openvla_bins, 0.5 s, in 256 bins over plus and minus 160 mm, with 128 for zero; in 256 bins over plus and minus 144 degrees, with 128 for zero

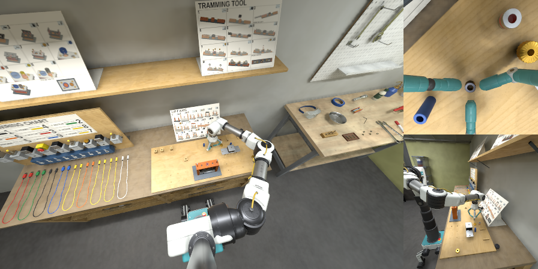R 86 113 1211, 0 54 84, 52 72 -46, 27, tips 0 -20 167, 17 10 168, -17 10 167. Base. Camera 1088, 0 -54 -84

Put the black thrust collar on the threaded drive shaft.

128 132 134 128 128 128 41 128 128 128 129 128 128 128 128 128 128 128 128
